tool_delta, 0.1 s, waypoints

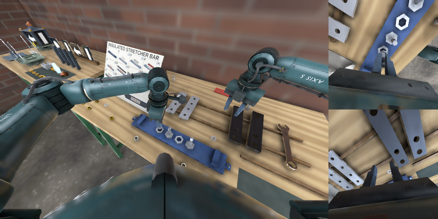R 291 340 326, 0 100 -1, 64 -1 -77, 36. L -21 384 291, -1 100 0, -21 -1 -98, 10. Base. Head 0 46. Camera 455, 0 72 70, 100 0 0

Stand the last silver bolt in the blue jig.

R545507503501500535500 L500500500500500500490 B500500500 E503499
